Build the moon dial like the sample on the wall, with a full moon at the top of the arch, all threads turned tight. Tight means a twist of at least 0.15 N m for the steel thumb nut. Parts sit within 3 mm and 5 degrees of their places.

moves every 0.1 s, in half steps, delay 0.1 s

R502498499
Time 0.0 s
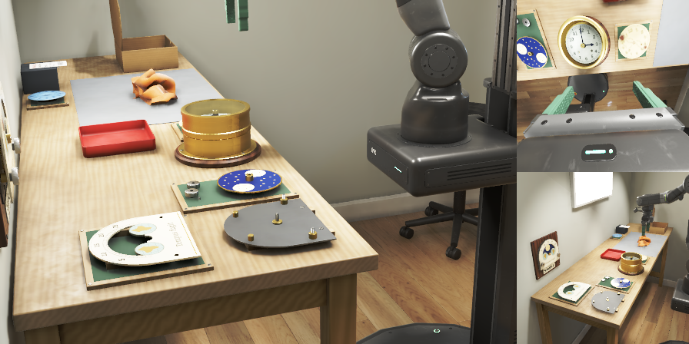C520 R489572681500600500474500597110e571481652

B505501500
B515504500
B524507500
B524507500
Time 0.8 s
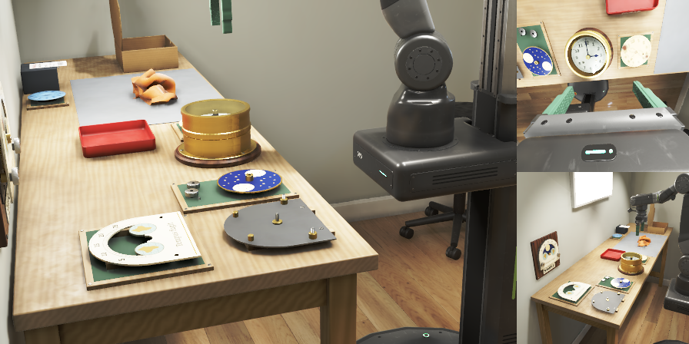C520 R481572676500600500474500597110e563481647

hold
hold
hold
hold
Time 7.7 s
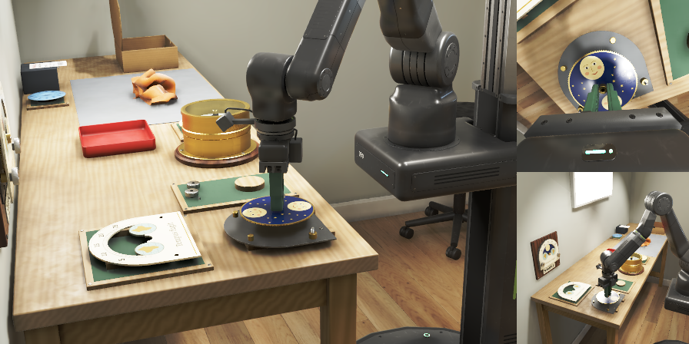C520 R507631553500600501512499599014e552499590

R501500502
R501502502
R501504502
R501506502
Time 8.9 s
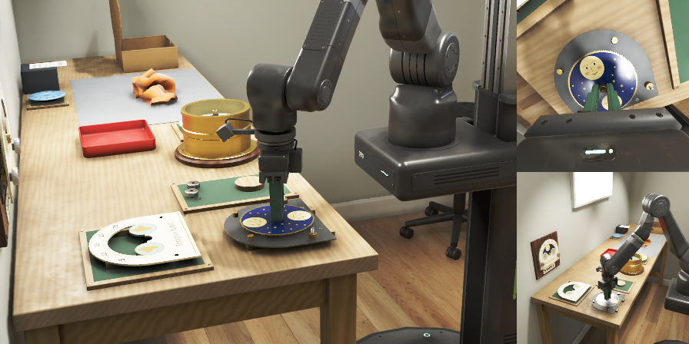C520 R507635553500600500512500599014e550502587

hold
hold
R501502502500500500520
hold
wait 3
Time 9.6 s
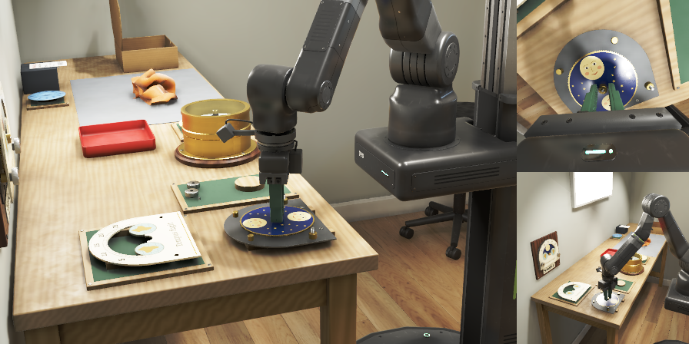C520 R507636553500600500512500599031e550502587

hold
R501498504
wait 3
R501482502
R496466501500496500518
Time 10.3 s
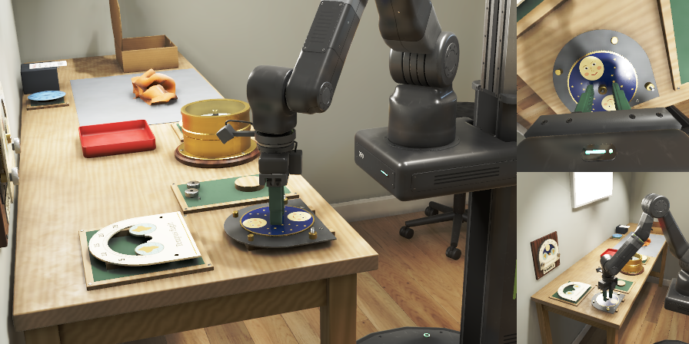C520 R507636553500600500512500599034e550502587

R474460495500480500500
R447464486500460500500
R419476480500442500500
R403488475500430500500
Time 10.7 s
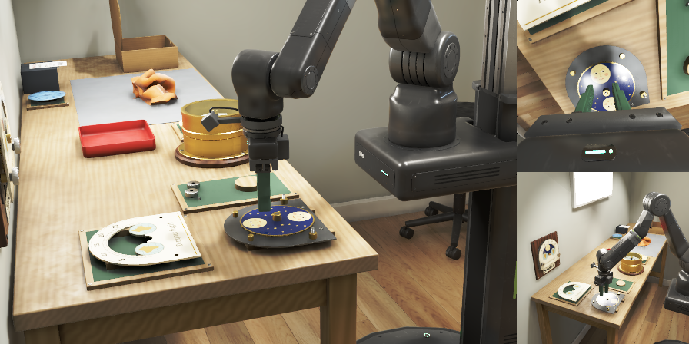C520 R499628551500600500492500600038e549501589

R394496474500426500500
R394498474500426500500
R394498474500428500500
R396498474500428500500
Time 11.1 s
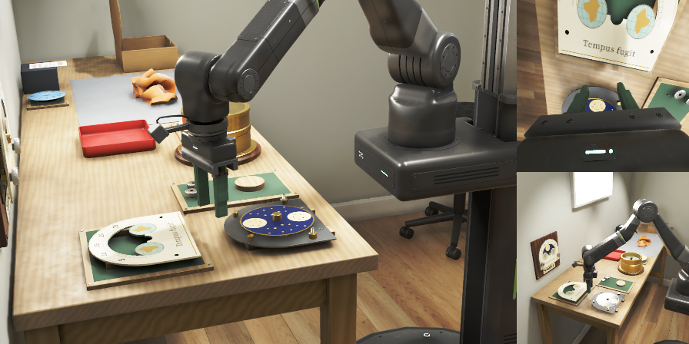C520 R476628545500600500441500581052e537509586

R396498474498426501500
R396498474499426503500
R396500474499426503500
R397500473501426502500
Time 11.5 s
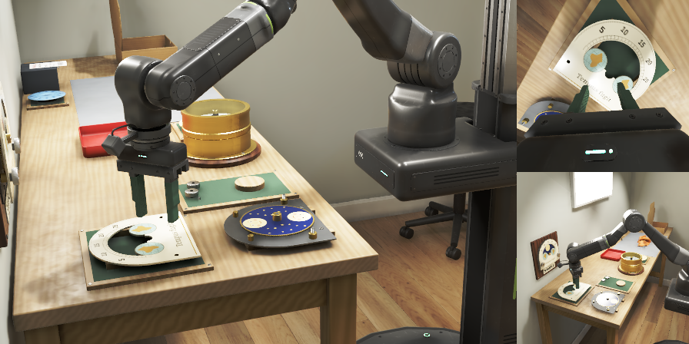C520 R453627538500600500408500539052e525523582

R407500476500426500500
R422502481498430501500
R446504487499442503500
R465506492499458503500
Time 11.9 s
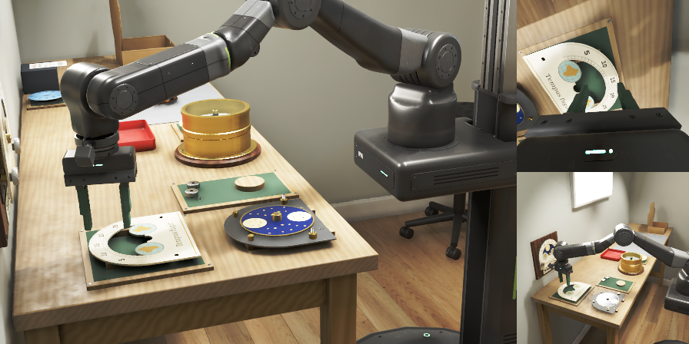C520 R436628534501600500400501493052e513543578

R483504496498478501500
R496500501
hold
R503496501501500502500
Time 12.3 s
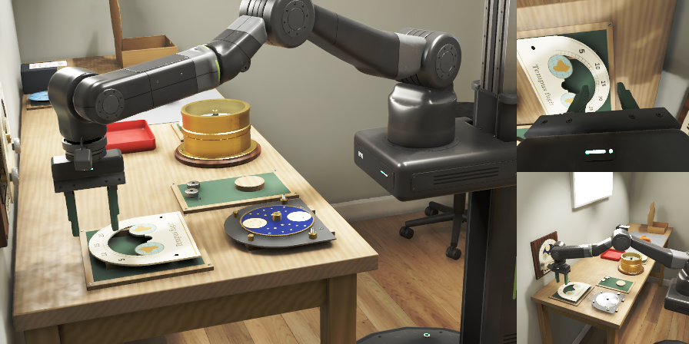C520 R431630532500600500404500474052e510551577

hold
hold
R501510504
R501522504
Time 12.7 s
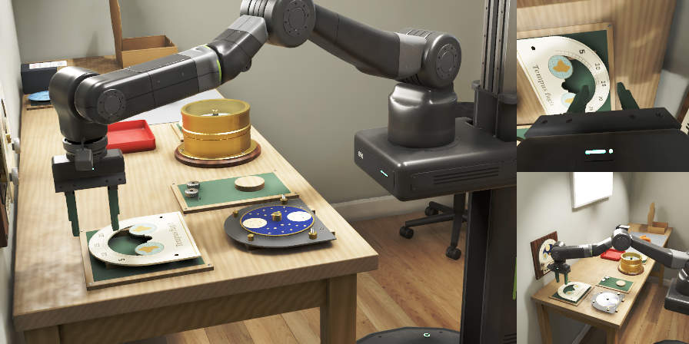C520 R431630532500600500404500473052e510550577

R501528504
R503526503
R503520503
R503514501
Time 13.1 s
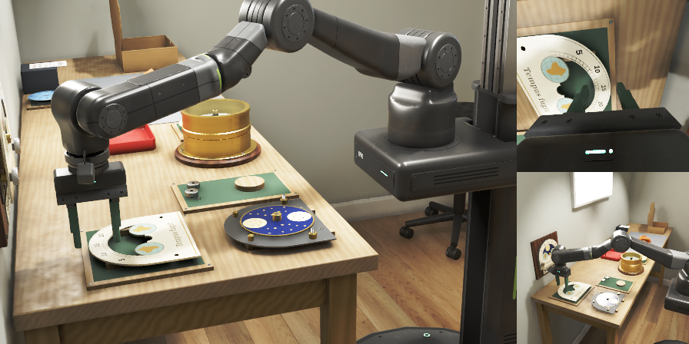C520 R431636532500600500404500474052e510552577

hold
hold
R501496504500500500460
R501498504500500500460
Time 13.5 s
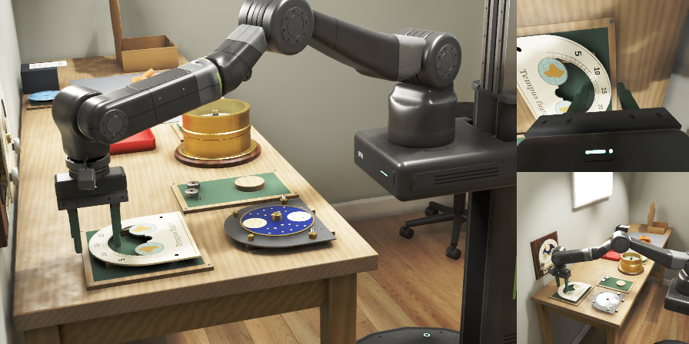C520 R431637532500600500404500474052e510553577

R501498502500500500460
hold
R501498504500500500460
R501498504498500501490
R501498504498500501490
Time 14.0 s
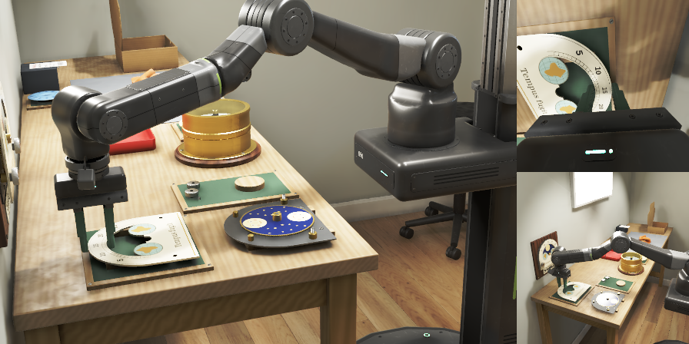C520 R431637532500600501404500473032e509554576

R503498501500500500490
hold
hold
hold
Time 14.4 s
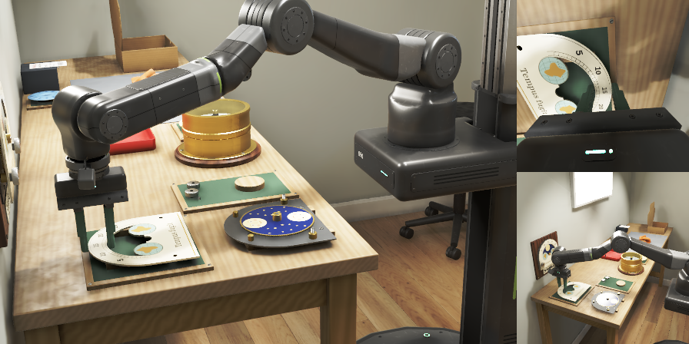C520 R431637532500600500404500474032e510553577

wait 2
R501486504
R506474504
R525466510
R546466514
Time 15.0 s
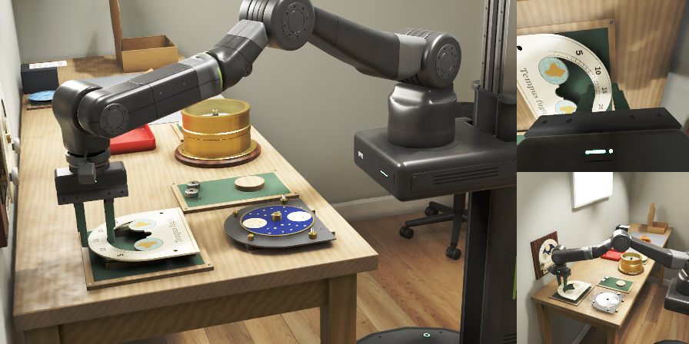C520 R432634533499600500404499474032e510552577

R570472520
R589484526
R599492528
R601496530
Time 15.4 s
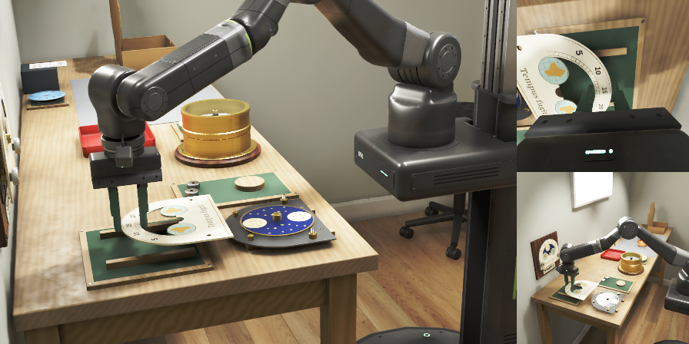C520 R448630537499600500404499474032e518533580

R601498530
R601498528
R599498528
R597500529501498497500
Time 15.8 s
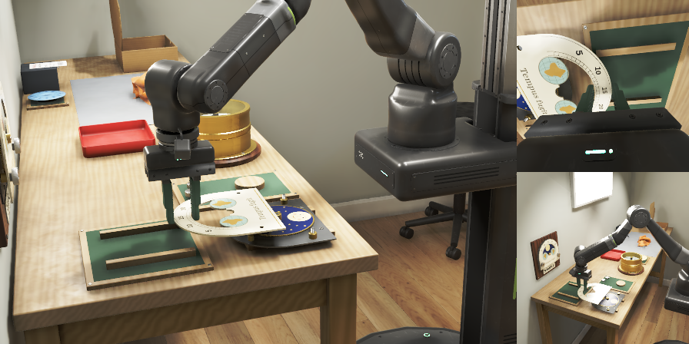C520 R469630543499600500404499474032e530517583

R583502526
R565504520
R544506513499500498500
R527506509
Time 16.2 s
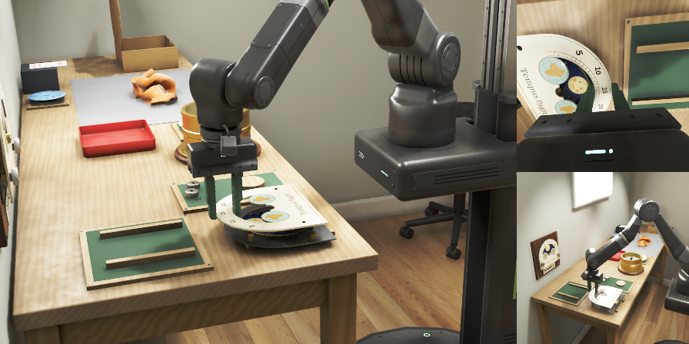C520 R485631547499600500404499473032e539508586

R513502506
hold
hold
hold
R501498502
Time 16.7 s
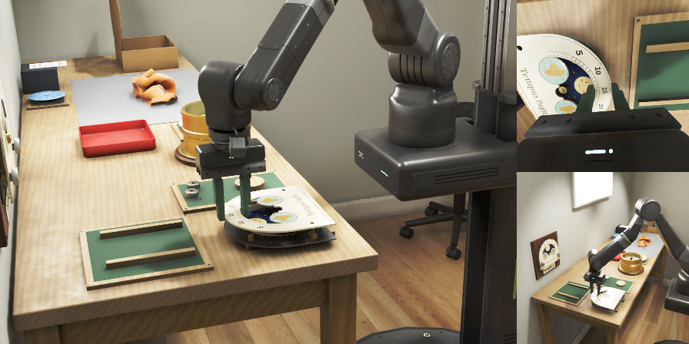C520 R487632548500600500404500473032e541507586

R503500501
R503504501
R503506501
R501506502
R501506504
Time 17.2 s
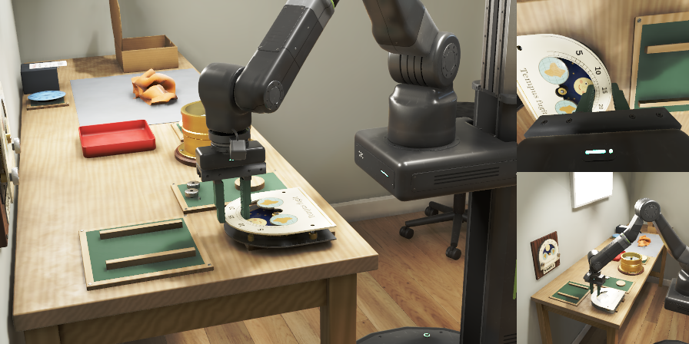C520 R487633548500600500404500473032e540508585

R501506504
R501508502
R501506502
R501504502
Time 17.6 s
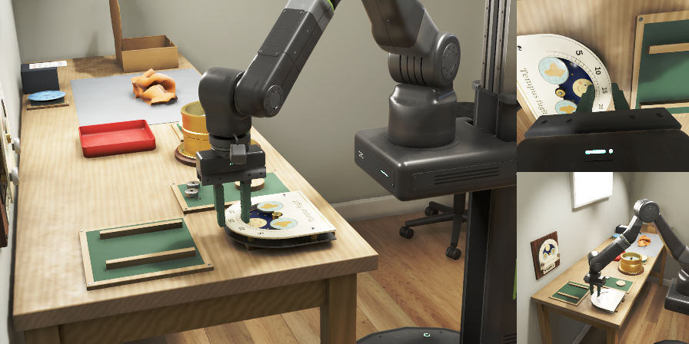C520 R487635548500600500404500473032e540509585

hold
hold
R501498502
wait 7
R501498502500500500516
hold
hold
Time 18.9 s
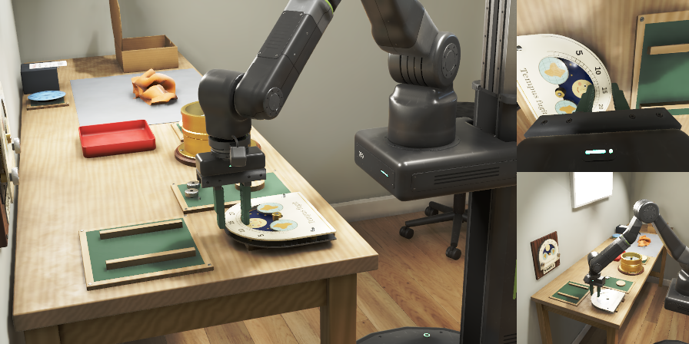C520 R487636548500600500404500472032e539509584

hold
hold
hold
R503484503
R500470506500502500494
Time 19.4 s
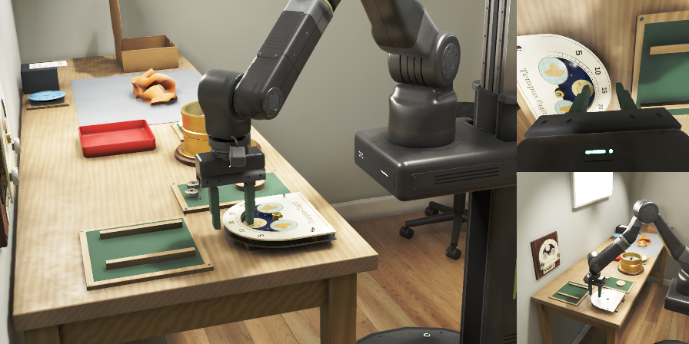C520 R487636548500600500404500473048e539509584

R492464524500504500500
R481464546500508500500
R469474570500512500500
R460488586500514500500
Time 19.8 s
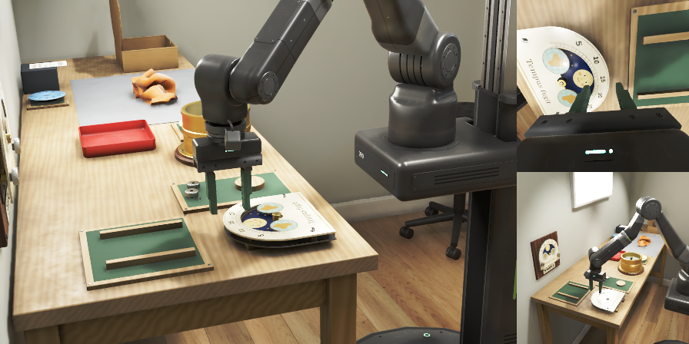C520 R485629552500600500403500476042e540505589

R457496594500514500500
R459498593500514500500
R459498593500514500500
R460500590500514500500
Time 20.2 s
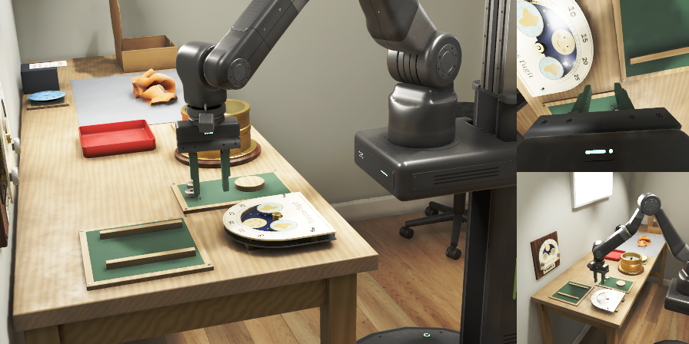C520 R476628571500600500401500486042e535503599

R463504583501512502500
R470506567501512502500
R480508548500512500500
R486508531500508500500
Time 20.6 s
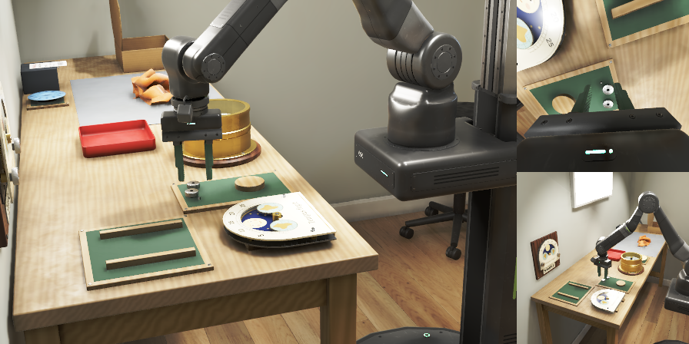C520 R469628587500600500400500494042e529503607

R495504515
R500500506
hold
hold
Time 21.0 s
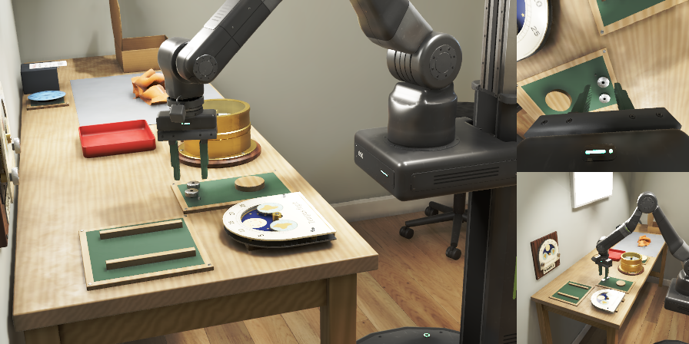C520 R466630592500600500400500499042e527504608

R500512500
R500526500
R500532500
R503528501
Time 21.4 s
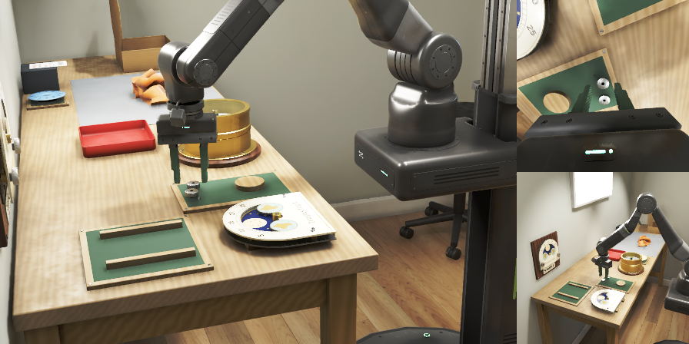C520 R466633592500600500400500499042e526505608

R503520501
R503514501
hold
R501500502500502500500
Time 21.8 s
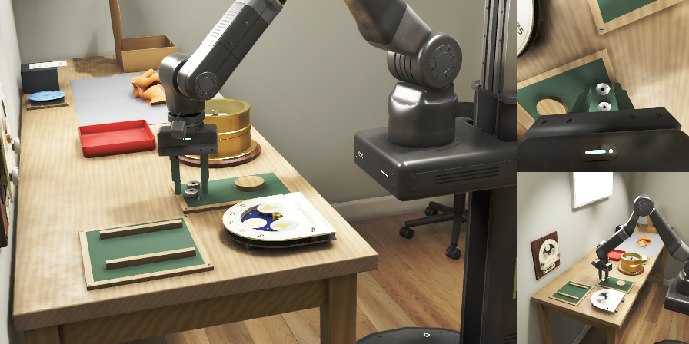C520 R466637592500600500400500499042e523508606

R501498502500502500460
R501498502500500500460
R502498499500500500460
hold
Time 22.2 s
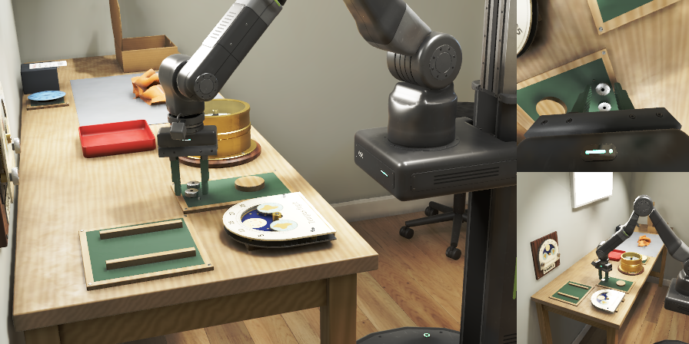C520 R466638592500600500400500500042e523508606

hold
R501500502500500500475
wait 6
R501488502
R504474500500494500500
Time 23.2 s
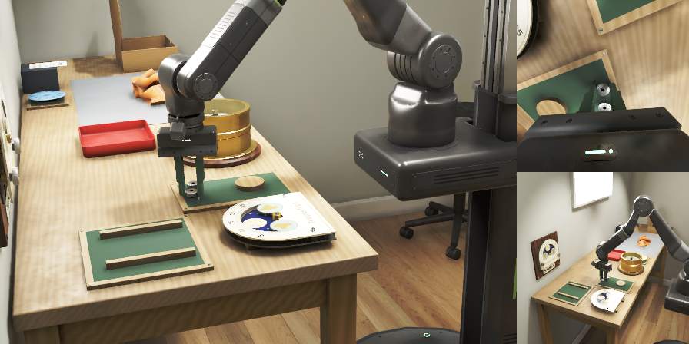C520 R466638592500600500400500500024e523508606

R518460495500466500500
R536454488500436500500
R564460478500410500500
R588472466500394500500
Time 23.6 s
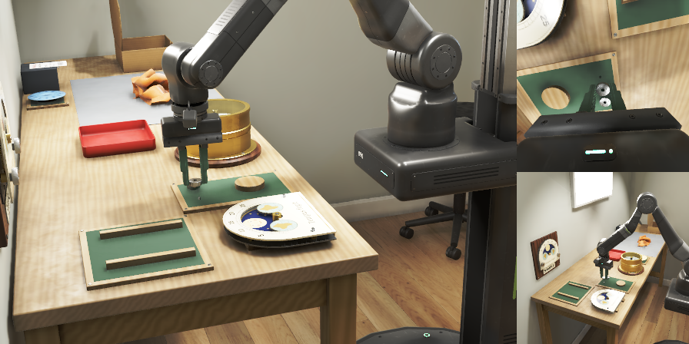C520 R468632591500600500401500483024e529503607

R599484462500388500500
R601492461500386500500
R602500463499386498500
R598504465499386498500
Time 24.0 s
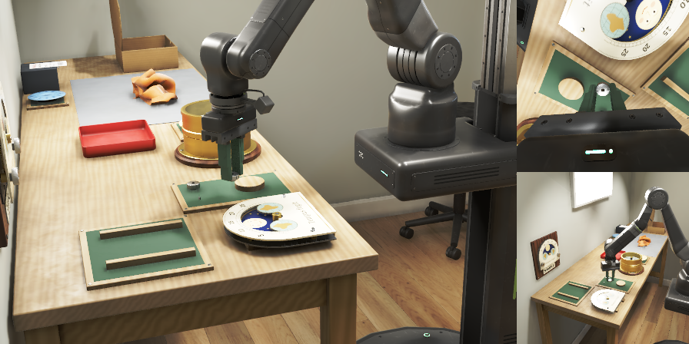C520 R489627583500600501451500413024e542496605

R583506470500386500500
R566510477500390500500
R546510485499410498500
R527510492499436498500
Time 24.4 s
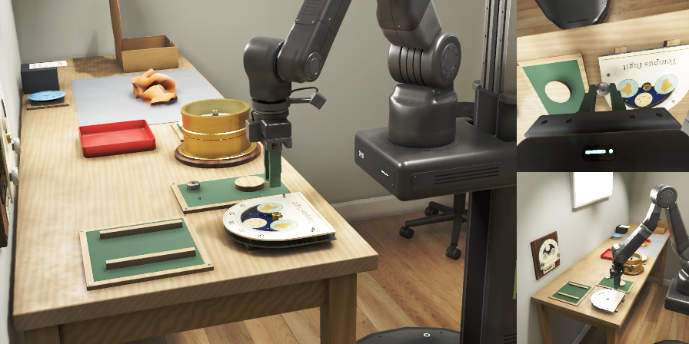C520 R505628577499600501522501403024e552493602

R514506497499466498500
R504500500498488501500
R500498500498498501500
hold
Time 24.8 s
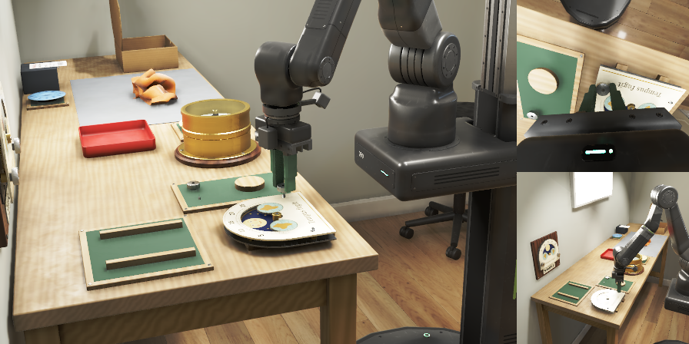C520 R511630575500600500559500419024e553493600

hold
R501500502
R501502502
R501506502
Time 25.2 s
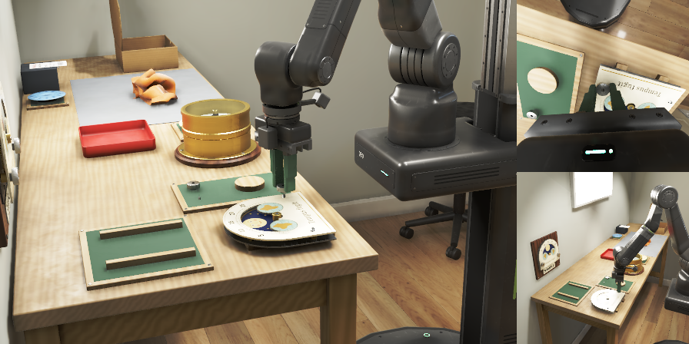C520 R510630575500600500559500419024e553493600

R501506502
R501506504
R501506504
R501504502
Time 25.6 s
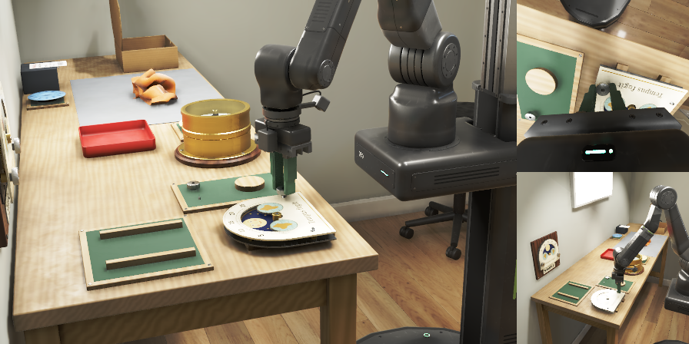C520 R510632575500600500559500419024e552494599

hold
hold
R501502502500546500500
R501502502500592500500
R501502502500612500500
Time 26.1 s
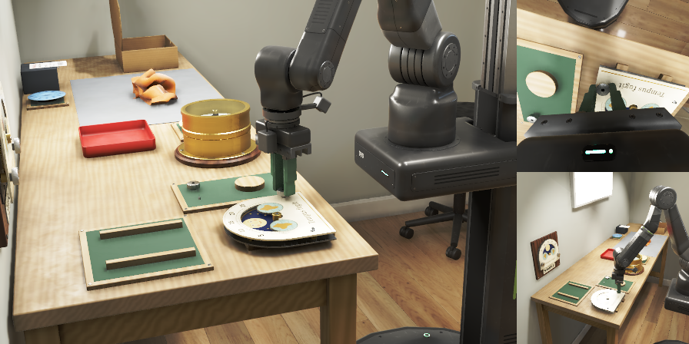C520 R510632575500600500549500413024e552494599

R501502502500614500500
R501502502500614500500
R501502502500614500500
R501502502500614500500
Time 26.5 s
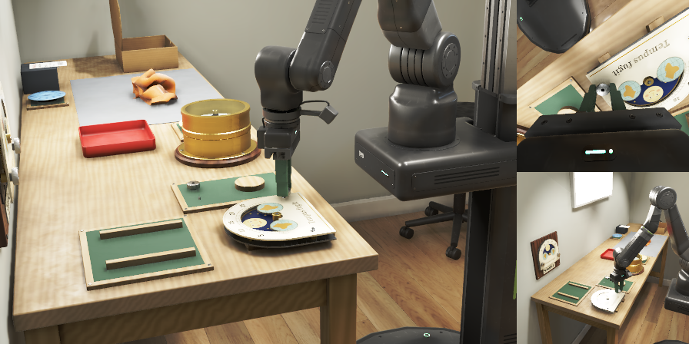C520 R510632575500600500469500405024e552494599

R501502502500614500500
R501502502500612500500
R501502502500612500500
R501502504500614500500
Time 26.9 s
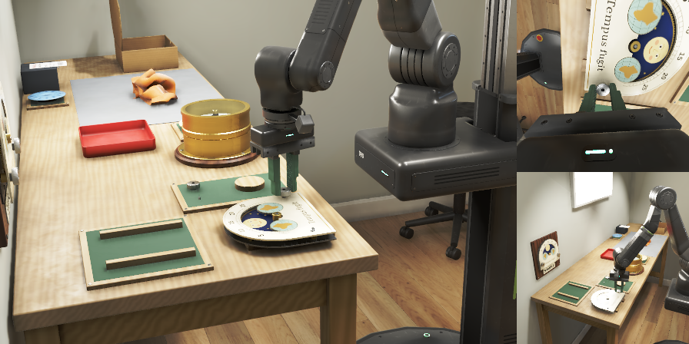C520 R510632575500600500409500459024e552494599

R501502504500614500500
R501502504500614500500
R501502504500614500500
R501502504500614500500
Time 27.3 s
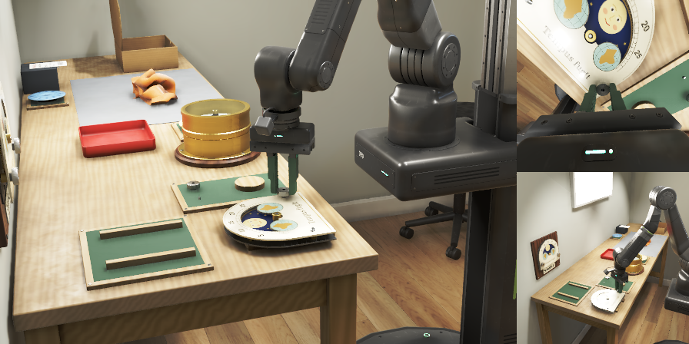C520 R510632575500600500404500529024e552494599

R501502504500614500500
R501502504500614500500
R501502504500614500500
R501502502500614500500
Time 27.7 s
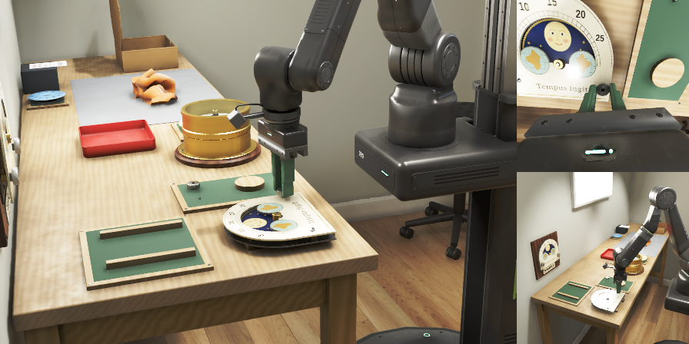C520 R510632575500600500467500594024e552494599

R503502501500614500500
R503502501500614500500
R503502501500614500500
R501502502500614500500
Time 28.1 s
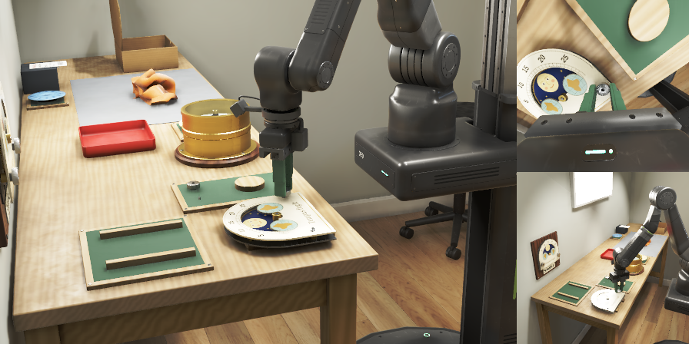C520 R510632575500600500548500588024e551494599

R501502502500614500500
R501502502500614500500
R501502502500614500500
R501502502500614500500
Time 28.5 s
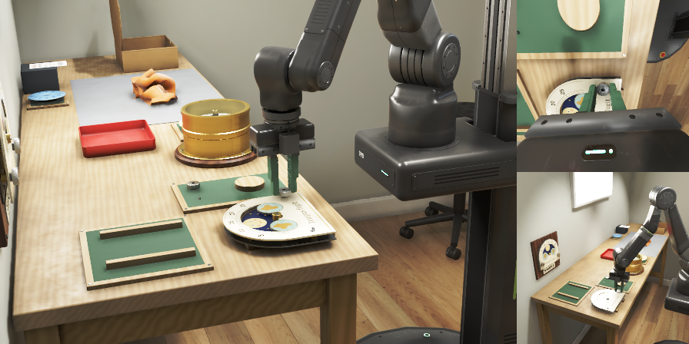C520 R510632575500600500597500524024e551494599

R501502502500606500510
R501502502500568500509
R501502502500526500500
hold
